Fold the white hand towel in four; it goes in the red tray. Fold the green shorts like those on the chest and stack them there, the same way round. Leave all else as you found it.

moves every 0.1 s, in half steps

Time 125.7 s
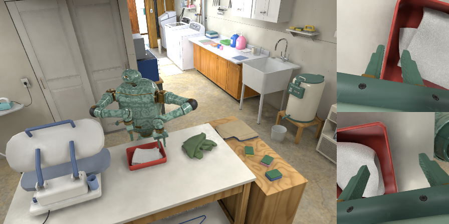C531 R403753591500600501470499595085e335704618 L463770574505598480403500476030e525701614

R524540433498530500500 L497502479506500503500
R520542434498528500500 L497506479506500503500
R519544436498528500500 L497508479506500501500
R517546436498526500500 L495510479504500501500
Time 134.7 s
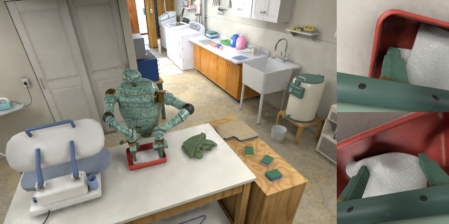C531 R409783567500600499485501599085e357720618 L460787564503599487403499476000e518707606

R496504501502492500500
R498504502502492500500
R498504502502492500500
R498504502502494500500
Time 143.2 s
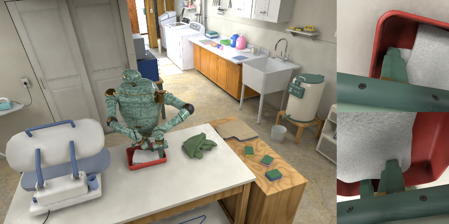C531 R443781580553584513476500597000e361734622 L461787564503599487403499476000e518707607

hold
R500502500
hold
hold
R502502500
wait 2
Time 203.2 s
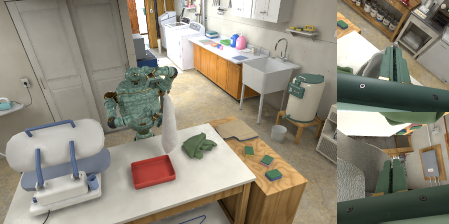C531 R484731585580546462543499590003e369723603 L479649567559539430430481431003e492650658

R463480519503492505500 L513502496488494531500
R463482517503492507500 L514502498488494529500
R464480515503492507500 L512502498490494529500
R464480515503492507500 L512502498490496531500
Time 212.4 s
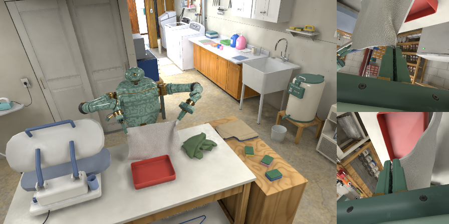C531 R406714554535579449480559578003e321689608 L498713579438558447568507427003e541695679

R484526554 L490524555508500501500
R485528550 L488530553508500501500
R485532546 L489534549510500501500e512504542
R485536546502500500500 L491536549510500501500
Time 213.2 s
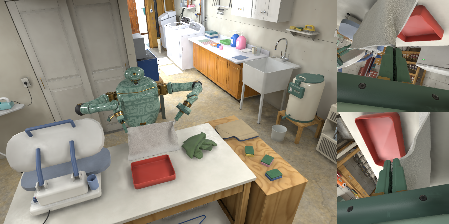C531 R401729574534580451480558579003e311694612 L493727599436561453568517429003e546700695

R486538542504500501500 L490542543510500501500
R488540541506500501500 L492542543510500501500
R489540537506500501500 L492542539510500501500
R492536531 L493536533510502501500
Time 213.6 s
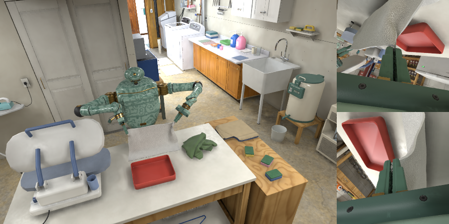C531 R399738582534582453480555581003e308698613 L491736608436563457568522430003e547703701

R493524523502500500500 L497526524508500501500
R494512511 L500514514
R495504503502500502500 L501504506502500500500
R498500502
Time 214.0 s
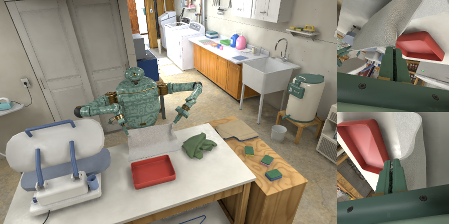C531 R398741585534582454480554582003e307699613 L490740611435564459568524431003e547704703

R498498500500500500500
hold
hold
hold
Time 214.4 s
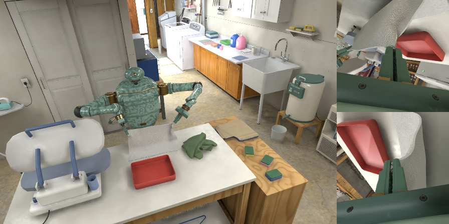C531 R398741585534582454480554582003e307699613 L490740611435564459568524430003e547704702

hold
R498500502
hold
hold
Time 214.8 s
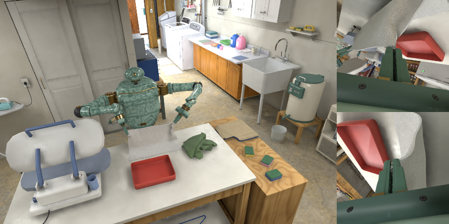C531 R398741585534582454480554582003e307699613 L490740611435564459568524430003e547704702

hold
R499488496 L502490498500500500500
R501478490 L505480495498500500500
R504466484 L506468487494500497500
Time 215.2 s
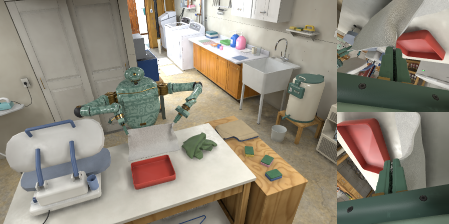C531 R398740585534582454479554582003e307699613 L490739610435564459567524430003e547703702

R505458479498500500500 L507462481492500497500
R506454475 L507458479492500499500
R506456475498500502500 L507458477494500499500
R506456473 L508458473492500497500
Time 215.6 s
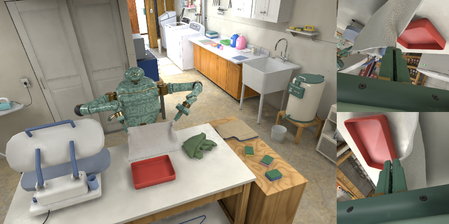C531 R400731579534582454479554581003e310695612 L491730605436562456568519429003e546702699

R506456469498502500500 L508460471492500497500
R509458467 L508460469492500499500
R509460467496500499500 L511460467492500499500
R507462465 L511464465492500497500
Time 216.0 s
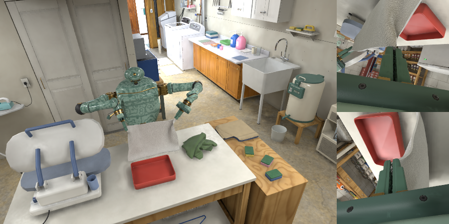C531 R402722573533582453480555581003e313691611 L493722598436561453568515428003e545699694

R507464463496500499500 L511464465492498497500
R508466461 L509466463492498497500e494482473
R510466459496500499500 L512468461492500497500e492480471
R510468459496500499500 L512470459492500497500
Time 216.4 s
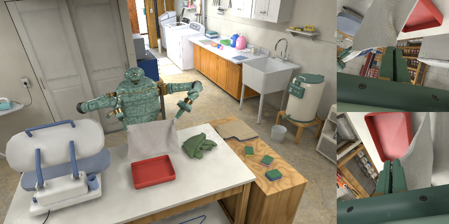C531 R404715565534581452480556580003e317688609 L495715590437559449568510427003e544696688

R508472459496500499500 L512472457492500499500
R508476457 L512474457492500499500
R510480455496500499500 L512482455
R510492455 L512494455496498497500
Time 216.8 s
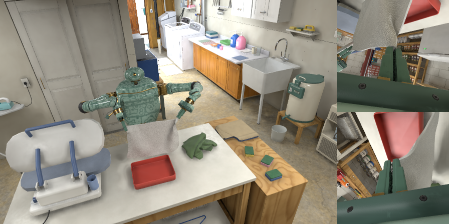C531 R406711555534580450480558579003e322687607 L497711581437557447568506427003e541694680

R508504457 L512504457
R507520467 L510520469
R503534480 L507536481
R498542500 L502544498
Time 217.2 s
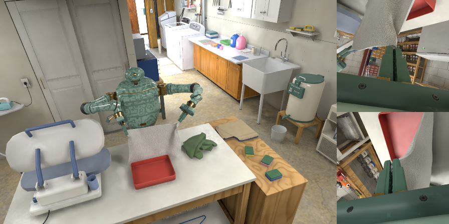C531 R408715548534580450480558579003e326689606 L499715573438557446568505427003e539696674

R494542515 L498544516500500500500
R492534529 L494536531504500501500
R488528539 L492530541506500501500
R488524545502500500500 L492526545506500501500
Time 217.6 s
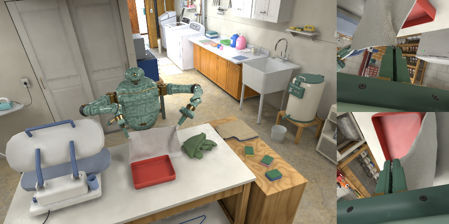C531 R407723553534579449480559578003e321693606 L498723578438558447568507427003e541699679

R487524547 L489526547506500501500
R488526545504500501500 L489528547506500501500
R488528543504500501500 L490530545508502501500
R488530541504500501500 L492530543508502501500
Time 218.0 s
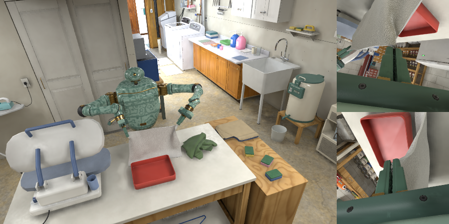C531 R404729562534581451480557580003e317695608 L496729587437559450568511428003e544701686

R488530541504500501500 L492530543506500499500
R488530541506500501500 L490532543506500499500
R488530541506500501500 L490532543508502501500
R488530541508500503500 L490534543508502501500e506502529
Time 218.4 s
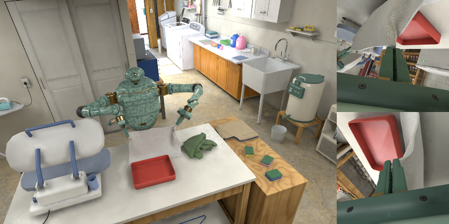C531 R403735569533582454480554581003e313698609 L494734594437561453568514428003e545703692

R488532541508500503500e489502507 L490534543506502501500
R488532541508500503500 L492532541506500499500
R488532541508500501500 L490534541508500499500
R486536540510500501500 L490536541508502501500
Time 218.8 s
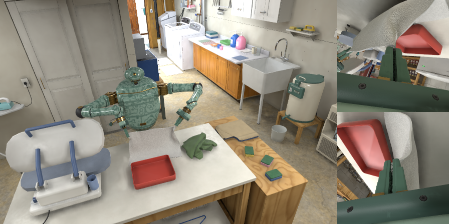C531 R400743579532585458479549584003e311699611 L492743604437564456568518429003e546704698

R489534537510500503500 L490534539508502501500
R492526531508500503500 L493526533
R493518523506500501500 L496520526504500499500
R494510513504500501500 L498512516
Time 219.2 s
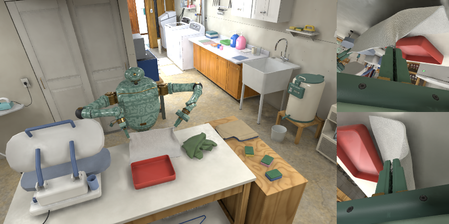C531 R399749585531587463478545587003e309702611 L490748610436565459567521429003e547705702

hold
hold
hold
hold
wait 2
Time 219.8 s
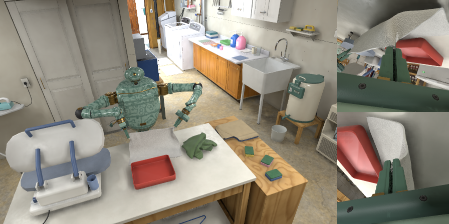C531 R398749586531588463478544587003e309702611 L490749610436565459567521429003e547706702

R497504508502500500500 L499506510502500500500
R494512515504500501500 L495512520504502501500
R492520525506500503500 L492520529508502501500
R491526533508500503500 L491526535510500501500
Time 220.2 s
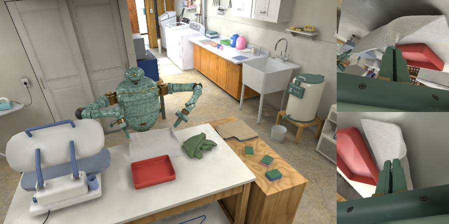C531 R398752588530589465478542588003e309703612 L489752613436566461566523429003e547706703

R491528535508500501500 L493530537510500501500
R489530537508500501500 L490532539510502499500
R489530535510500503500 L490532539510502499500
R491530535510500503500 L491532537510502499500
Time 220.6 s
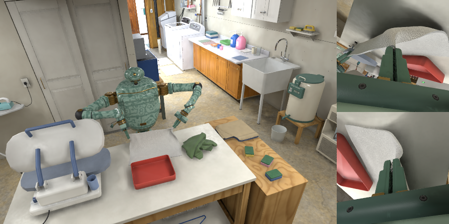C531 R396759596529591471477536590003e308706612 L487759622435569467566528430003e547708707

R491532535510500501500 L493532537510502501500
R489534535510500501500 L493532537510502501500
R489534535512500504500 L491534537510502499500
R491534535512500504500 L491534537508502499500
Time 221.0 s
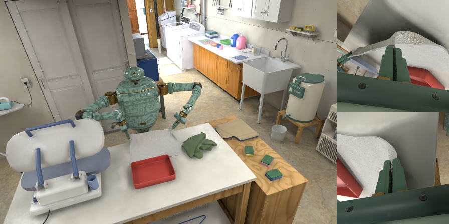C531 R394766604527594477476529593003e307709613 L485766629435571472565533431003e547709710

R491534533510500503500 L493532535508504499500
R491534533510500501500 L493532535510504499500
R489534533512500502500 L491534535510502499500
R490536531512500504500 L491534535510502499500
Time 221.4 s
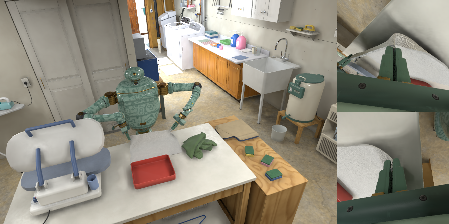C531 R392774610526595484476522595003e306713614 L483774636435572478564537432003e547710711

R492538531512500504500 L493532533510504499500
R492536529512500504500 L494532531510504499500
R493528523510500501500 L494526525508502499500
R493522517508500501500 L495518520506502499500
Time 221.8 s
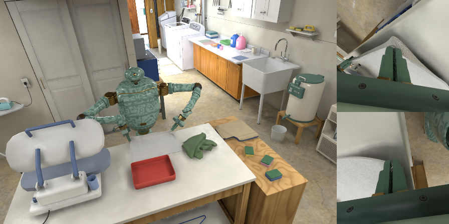C531 R391781616524597491476515596003e307717614 L482780642435574483563541433003e547711712

R496512512 L498508512
hold
hold
L500500502
R498498500502502500537 L500500502500500498537
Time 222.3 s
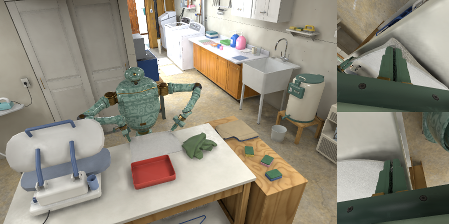C531 R391782617524597492476514596003e307718614 L482781643435574484562541433003e547711712

R498496502 L503496507
R497490506 L507490511
R497482508 L510484516
R495476505 L514478518
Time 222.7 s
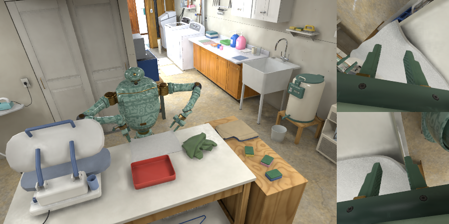C531 R390781617524597493476513596040e306717615 L483780644435575484563540434040e546710715

R493472503 L514474516
R493468503 L510470512
R492466501 L509470509
R492468499 L507472507
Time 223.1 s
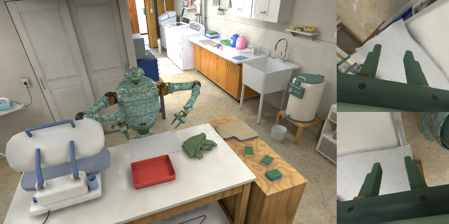C531 R389774618524597493476513596040e304714615 L486773647435575484563540434040e546709721

R494474499 L505478505
R496482499 L504482503
R498490500
hold
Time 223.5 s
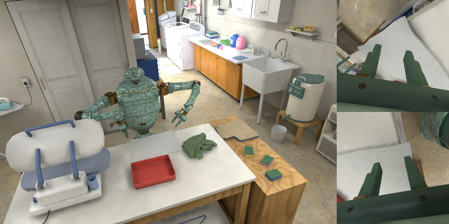C531 R388770618524597493476513596040e303712616 L487769648435575484563540434040e545709723

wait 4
R500500500 L500500500
hold
hold
R503496492500496502540 L496496499496506497540
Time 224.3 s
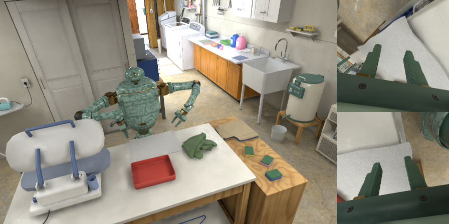C531 R388770618524597493476513596040e303712616 L487770648435575484563541434040e545709723

R508494485501490504540 L490494497493512493540
R513492478503486507540 L485492494488520486540
R516492472505482509528 L483490492484524482535
R519490468503480508500e536480477 L481488491484526482500
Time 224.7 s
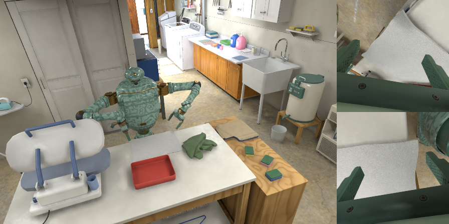C531 R391768612519598498464509593108e308710613 L484768646441580486555527421108e546709719

R521490469503480508500e536478477 L479490491484528484500
R523490469503480508500 L477490491484530484500
R522492471503480508500 L477492491484528484500
R524494471503478508500 L477492491484528484500
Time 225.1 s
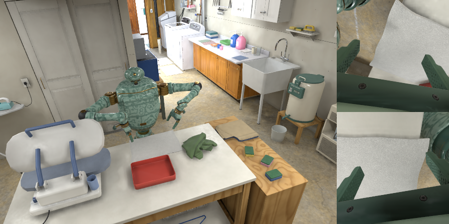C531 R396766606513599502450504587108e316706608 L479766644449585489539512409108e547708711

R527494469501478506500 L477492491486528484500
R527494469501478506500 L477494491486530484500e501488454
R526496471501476506500 L475496490484530486500
R528496472499476504500 L473496488484530488500
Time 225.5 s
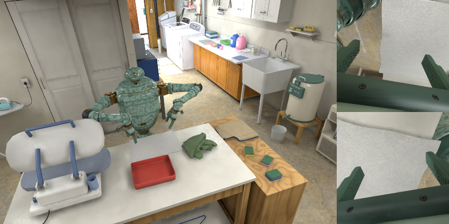C531 R402765599507600506436500577108e325703604 L474765642456589489519498402108e547707702

R532498472500476502500 L473498490486530488500
R532500472500476502500 L473500490488532486500
R532500474498476502500 L473502488488532486500
R534500475496476501500 L473502490488532488500
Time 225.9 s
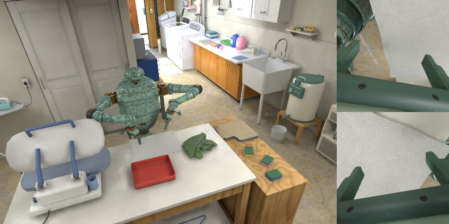C531 R408765594505600506425499566108e334701601 L469765639462592491497489401108e545706690

R536502477496476501500 L475502490490530488500
R536504477495476503500 L475504490490530486500
R536504477496476501500 L475506490490532486500
R535504479496476501500 L475506492492534487500
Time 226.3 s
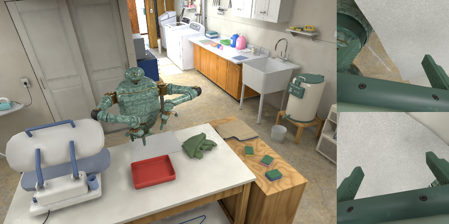C531 R416766589502600504414499551108e344700600 L463766637469595491473482405108e542705679

R535506483496476501500 L477506493494532487500
R537506483496474501500 L475508492494532485500
R539506483496474501500 L475508490494532487500
R539508483496474499500 L473508490494534487500
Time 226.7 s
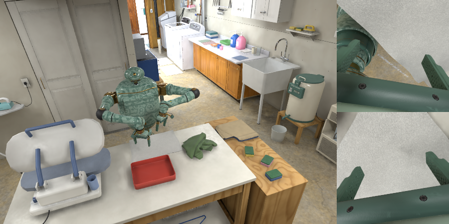C531 R425767584500600502405499531108e354700600 L457768635477597494446482418108e536704667

R538508485496476499500 L473508492496534487500e465490447
R540508486496476499500 L473510492496534487500e463490448
R540508488498474500500 L471512492498534488500
R540510492498472500500 L471512492497534490500
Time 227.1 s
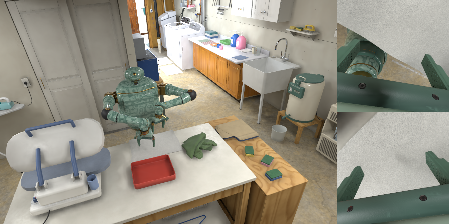C531 R433770581500600500401500513108e364701600 L451771633486599497425487435108e528702656

R539512493498472500500 L469512492497534490500
R537514493500474500500 L471514492499534490500
R537516495500472500500 L473516492499534490500
R539520497500472500500 L473522492500534488500
